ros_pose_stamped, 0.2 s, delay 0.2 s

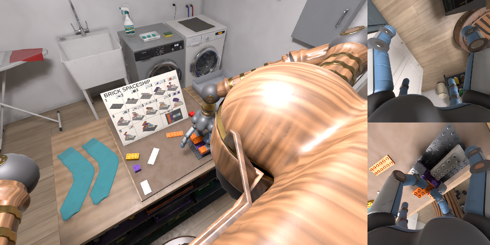R 354 -531 949, 2 4 -100, -93 38 0, 18, tips 0 -18 163, 116 0 177, 0 19 163, -116 0 177. L 554 476 1067, 0 0 -100, 0 -100 0, 195, tips 0 110 179, 110 0 179, 0 -110 179, -110 0 179. Base. Head -50 48. Camera 85 -63 1665, 43 -51 -75, -76 -65 0
right_pose: {position: {x: 0.3543, y: -0.5307, z: 0.9493}, orientation: {x: -0.557, y: 0.830, z: 0.013, w: 0.018}}
right_gripper: {position: 0.0181}
right_thumb: {thumb_x: 0.0000, thumb_y: -0.0183, thumb_z: 0.1634}
right_index: {index_x: 0.1155, index_y: 0.0004, index_z: 0.1766}
right_middle: {middle_x: 0.0001, middle_y: 0.0194, middle_z: 0.1633}
right_ring: {ring_x: -0.1156, ring_y: 0.0001, ring_z: 0.1769}
left_pose: {position: {x: 0.5539, y: 0.4758, z: 1.0673}, orientation: {x: -1.000, y: 0.000, z: 0.001, w: 0.000}}
left_gripper: {position: 0.1954}
left_thumb: {thumb_x: 0.0000, thumb_y: 0.1097, thumb_z: 0.1788}
left_index: {index_x: 0.1098, index_y: 0.0000, index_z: 0.1788}
left_middle: {middle_x: 0.0000, middle_y: -0.1098, middle_z: 0.1788}
left_ring: {ring_x: -0.1098, ring_y: 0.0000, ring_z: 0.1788}
base: {forward: 0.0000, left: 0.0000, turn_left: 0.000}
head: {pan: -0.866, tilt: 0.844}

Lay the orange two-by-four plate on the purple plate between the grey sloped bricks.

right_pose: {position: {x: 0.3486, y: -0.5374, z: 0.9269}, orientation: {x: -0.569, y: 0.822, z: 0.011, w: 0.016}}
right_gripper: {position: 0.0032}
right_thumb: {thumb_x: 0.0000, thumb_y: -0.0034, thumb_z: 0.1514}
right_index: {index_x: 0.1156, index_y: 0.0004, index_z: 0.1765}
right_middle: {middle_x: 0.0000, middle_y: -0.0025, middle_z: 0.1463}
right_ring: {ring_x: -0.1152, ring_y: 0.0001, ring_z: 0.1771}
left_pose: {position: {x: 0.5544, y: 0.4754, z: 1.0670}, orientation: {x: -1.000, y: 0.000, z: 0.000, w: 0.000}}
base: {forward: 0.0000, left: -0.0001, turn_left: 0.000}
